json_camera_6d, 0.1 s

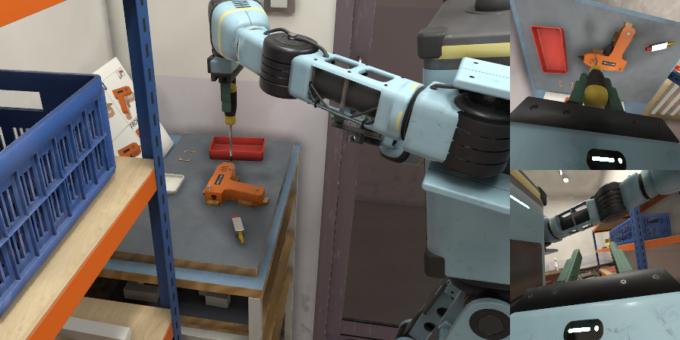R 193 -109 1076, -43 -4 -90, -87 -27 42, 52. L -62 -158 1245, 0 87 49, -24 47 -85, 29. Base. Camera 1571, 0 -87 -49
{"right": {"position": [0.193, -0.109, 1.076], "rotation": [0.261, -0.962, -0.078, -0.866, -0.269, 0.421], "gripper": 0.052}, "left": {"position": [-0.062, -0.158, 1.245], "rotation": [0.970, 0.118, -0.212, -0.243, 0.471, -0.848], "gripper": 0.029}, "base": [0.000, 0.000, 0.000]}

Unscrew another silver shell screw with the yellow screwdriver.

{"right": {"position": [0.193, -0.108, 1.077], "rotation": [0.261, -0.962, -0.078, -0.866, -0.269, 0.421], "gripper": 0.052}, "left": {"position": [-0.060, -0.159, 1.246], "rotation": [0.748, 0.318, -0.582, -0.663, 0.365, -0.653], "gripper": 0.000}, "base": [0.000, 0.000, 0.000]}
